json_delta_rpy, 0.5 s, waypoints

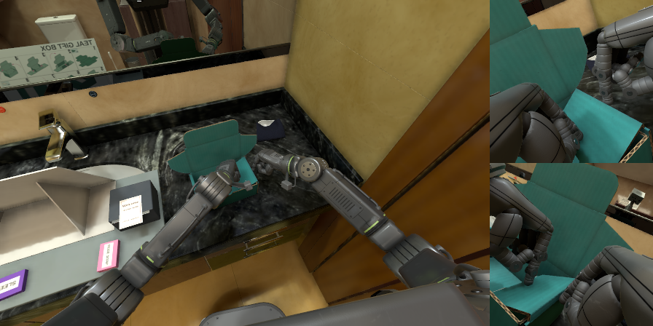R 543 -121 77, 21 50 -84, 77 44 46, 0, tips 17 37 67, 15 39 104, 5 37 62, -9 34 56, -18 32 50. L 530 -63 65, 19 -35 -92, -98 4 -22, 0, tips 18 -37 68, 14 -40 105, 5 -37 63, -8 -34 56, -19 -33 50. Base. Head -10 51. Camera 128 -14 638, 62 -11 -78, -17 -98 0

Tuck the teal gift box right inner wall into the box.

{"right": {"position": {"x": -0.8, "y": 1.4, "z": -2.0}, "thumb": {"thumb_x": 0.0, "thumb_y": 0.1, "thumb_z": 0.0}, "index": {"index_x": -1.1, "index_y": 3.3, "index_z": 1.1}, "middle": {"middle_x": -0.1, "middle_y": -0.5, "middle_z": 0.7}, "ring": {"ring_x": 0.0, "ring_y": 0.0, "ring_z": -0.1}, "little": {"little_x": 0.1, "little_y": 0.0, "little_z": 0.0}}, "left": {"position": {"x": 1.1, "y": -3.6, "z": -17.5}, "rotation": {"roll": -0.2, "pitch": 0.1, "yaw": 0.2}, "thumb": {"thumb_x": 0.5, "thumb_y": -0.7, "thumb_z": -0.2}, "index": {"index_x": -1.0, "index_y": -4.9, "index_z": 1.0}, "middle": {"middle_x": -0.2, "middle_y": 0.5, "middle_z": 0.1}, "ring": {"ring_x": 0.2, "ring_y": 0.1, "ring_z": 0.0}, "little": {"little_x": 0.2, "little_y": -0.1, "little_z": 0.6}}, "base": {"forward": 0.2, "left": 0.0, "turn_left": 0.0}}
